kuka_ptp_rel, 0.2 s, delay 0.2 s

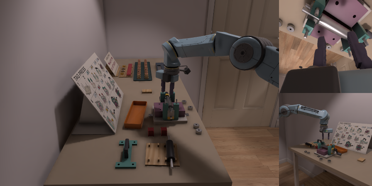R joints 4 66 12 38 -37 91 -123, 769 1 142, 0 3 -100, 99 15 0, 37. Torso joints 581. Base. Camera 127 605 529, 76 -51 -41, -57 -82 -3

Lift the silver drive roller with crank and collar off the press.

PTP_REL {A1 1.53, A2 -0.18, A3 1.88, A4 3.80, A5 -1.58, A6 -8.75, A7 -10.71}
